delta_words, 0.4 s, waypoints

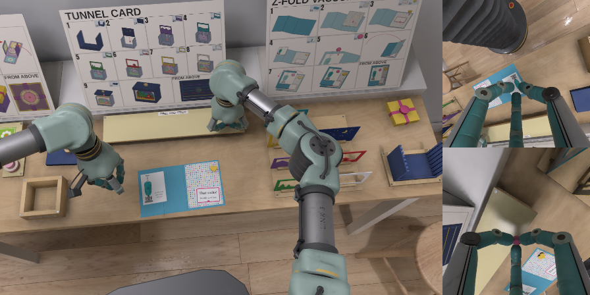R 16 1020 506, 0 100 1, 10 1 -100, 12, tips 0 -14 132, 13 7 132, -11 6 132. L -258 917 290, 16 97 -21, -98 12 -16, 9, tips 0 13 147, 11 -6 146, -11 -6 147. Base. Camera 1081, 0 92 39, 100 0 0

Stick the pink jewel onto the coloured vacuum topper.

R left 130 up 12 near 95 ccw 2 close 12t500501499i496498498m504498498 L right 0 open 1i500500500m500500500 B500500500
